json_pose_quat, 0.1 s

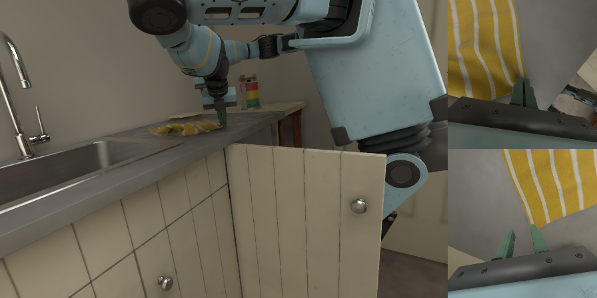R 596 -52 986, -2 2 -100, 72 69 0, 32. L 400 141 939, 26 -43 -87, -86 -51 0, 2. Base. Camera -72 833 1064, 55 -79 -26, -83 -54 -12
{"right": {"position": [0.596, -0.052, 0.986], "rotation": [0.015, -0.394, -0.919, -0.004], "gripper": 0.032}, "left": {"position": [0.400, 0.141, 0.939], "rotation": [0.128, 0.838, -0.480, 0.226], "gripper": 0.002}, "base": [0.000, 0.000, 0.000]}

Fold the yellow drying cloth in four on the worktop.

{"right": {"position": [0.622, -0.044, 0.969], "rotation": [0.002, -0.359, -0.933, -0.001]}, "left": {"rotation": [0.129, 0.838, -0.480, 0.226], "gripper": 0.001}}
